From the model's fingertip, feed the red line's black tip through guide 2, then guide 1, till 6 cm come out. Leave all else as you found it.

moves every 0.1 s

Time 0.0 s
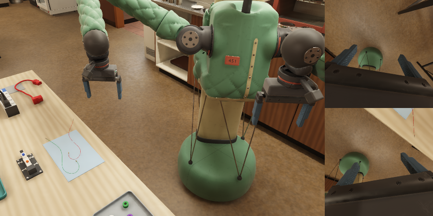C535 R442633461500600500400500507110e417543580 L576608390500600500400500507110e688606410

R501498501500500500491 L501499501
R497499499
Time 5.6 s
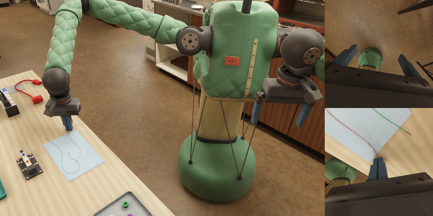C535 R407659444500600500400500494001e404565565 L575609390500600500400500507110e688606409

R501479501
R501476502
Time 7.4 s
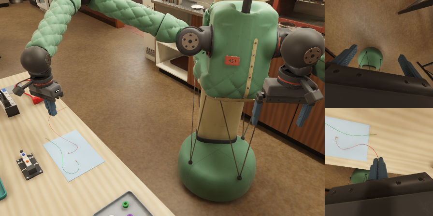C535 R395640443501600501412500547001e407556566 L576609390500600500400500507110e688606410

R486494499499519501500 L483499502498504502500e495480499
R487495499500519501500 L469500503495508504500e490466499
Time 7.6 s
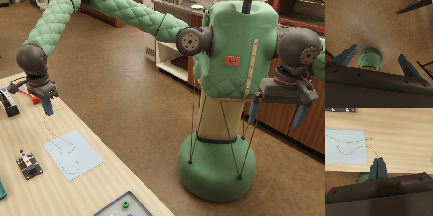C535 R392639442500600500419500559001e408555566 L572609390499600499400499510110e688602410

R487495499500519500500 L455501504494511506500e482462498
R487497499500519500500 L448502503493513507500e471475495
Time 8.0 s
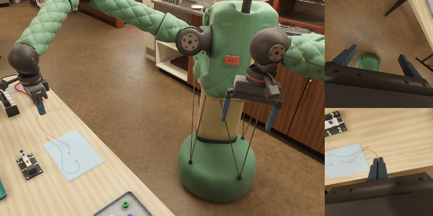C535 R386638442500600500438500579001e408553564 L552610391489599491404492528110e678591408

R488496499500519501500 L443502504492514508500
R487495499499519500500 L442502505492514508500
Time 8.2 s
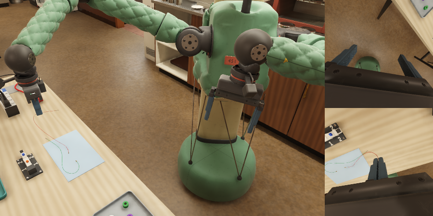C535 R384638441500600500450499587001e409552562 L540611392483598487408489537110e670592407

R488495498499519500500 L443502504492514508500
R488497496500519500500e498501483 L442501505492514508500e457508497
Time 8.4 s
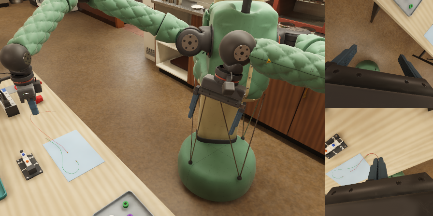C535 R381637440500600500463500593001e409552562 L528612393477596484413486547110e662594406

R490498493500519500500 L444501505492514508500e458508497
R490498491500519501500 L443501504492514508500e456510498
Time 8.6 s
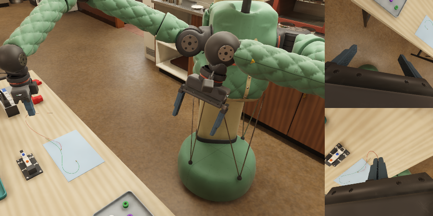C535 R378637439500600500476500597001e409550559 L516612394470594482419485556110e654594405

R490499491500519501500 L443502505492514508500e457511499
R489499491499519500500 L441501505492514508500e456511501
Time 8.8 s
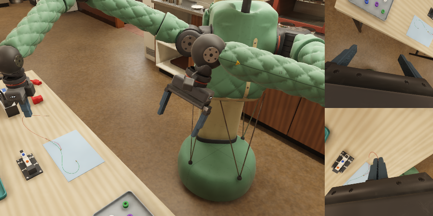C535 R376638437500600501489499599001e409550556 L504613395463591481426484565110e646596405

R490499491499519500500 L442501505492514508500e456513502
R490499491500519500500 L443501506492514508500e457514504
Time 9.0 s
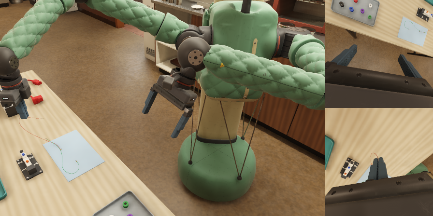C535 R373638435500600500503500600001e409550554 L492614396457588480433484573110e638598406

R490497490500519501500 L444499506492514508500e457512505
R491500491500519500500 L445502505492514508500e457515506
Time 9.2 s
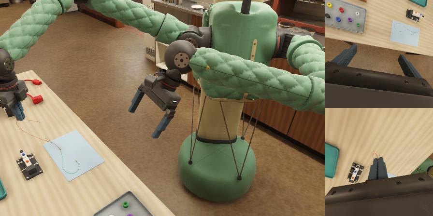C535 R371639433500600501517499598001e409551550 L480615397450584480442485580110e630599407

R490497491499518501500 L446500505493513508500e458513508
R491500491499519500500e499507477 L450505506493512508500e459517508
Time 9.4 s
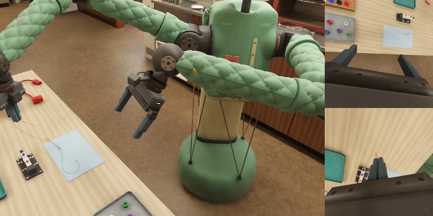C535 R368638430500600500530500595001e409549547 L468615398444581481451486586110e622601408

R490500491500519500500 L454506505494511507500e461519509
R491497490500518501500e499502481 L457504504494510507500e463514510
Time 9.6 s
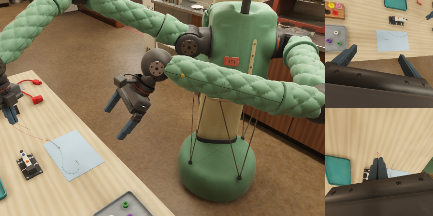C535 R366638428500600500543500590001e410549544 L458616399439577483459487590110e615603410

R494503491500518501500e499505476 L458508505494510506500
R499504491499517500500e500503475 L458507506494511506500
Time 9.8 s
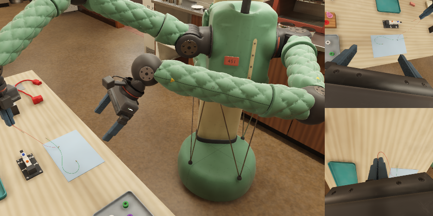C535 R364639426500600500555500584001e410549541 L449618400435574484466489593110e609606412

R503507491499515500500 L458508505494511506500
R507509492500514500500 L458507505494510506500
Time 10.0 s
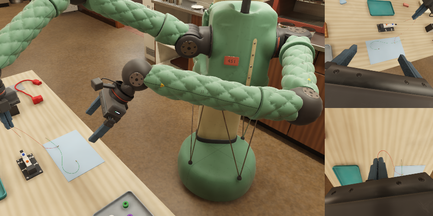C535 R364641424500600500564500577001e410548538 L441620401431571487474492596110e602608414

R509510492500513500500 L458507506494510506500
R510510492500512500500 L460507506495510506500
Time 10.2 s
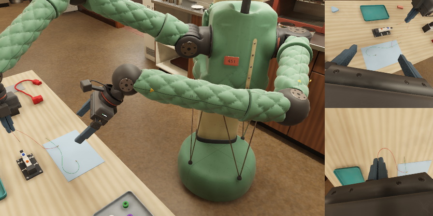C535 R366644422500600500571500570001e411548535 L432622402427568489481495598110e596611417

R510509492499512500500 L463506505495509506500e461514519
R507506494499509500500 L473504504496506505500e470508515
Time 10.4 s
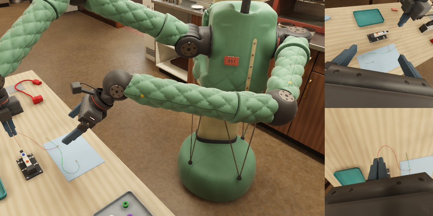C535 R368646420500600500577500564001e411547533 L423624403424564493488497599110e589614421

R505503497500506501500 L483501503497504503500e476508513
L493500502e484507509
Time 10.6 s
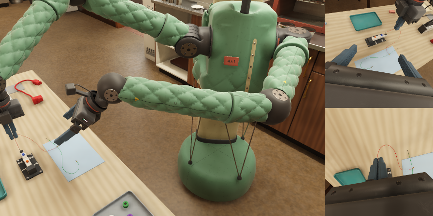C535 R368648419500600500580500560001e412547532 L419625403422563493491499600110e586615422

R503496500
hold
